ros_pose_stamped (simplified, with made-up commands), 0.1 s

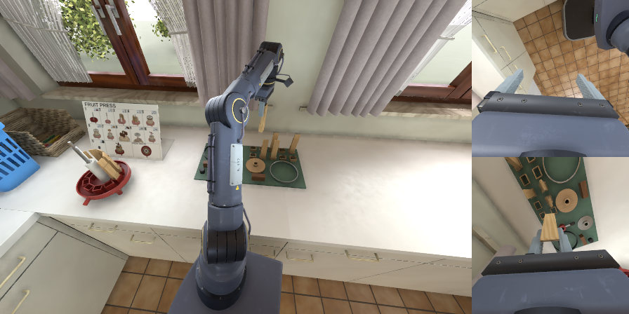R 54 -725 294, 0 0 -100, 16 99 0, 27. L 450 161 384, -1 0 -100, -97 26 1, 110. Base. Head -74 46. Camera -6 -80 663, 19 -67 -72, -96 -28 0
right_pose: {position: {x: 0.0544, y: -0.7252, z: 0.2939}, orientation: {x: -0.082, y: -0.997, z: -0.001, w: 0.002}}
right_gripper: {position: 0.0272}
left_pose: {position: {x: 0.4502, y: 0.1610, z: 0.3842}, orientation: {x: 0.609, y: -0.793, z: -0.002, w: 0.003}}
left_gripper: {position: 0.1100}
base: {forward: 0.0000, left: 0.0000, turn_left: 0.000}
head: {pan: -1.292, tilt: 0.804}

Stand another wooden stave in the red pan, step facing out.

right_pose: {position: {x: 0.1149, y: -0.7096, z: 0.2976}, orientation: {x: 0.102, y: -0.995, z: 0.000, w: 0.002}}
right_gripper: {position: 0.0000}
left_pose: {position: {x: 0.4503, y: 0.1613, z: 0.3841}, orientation: {x: 0.609, y: -0.793, z: -0.002, w: 0.004}}
head: {pan: -1.290, tilt: 0.804}
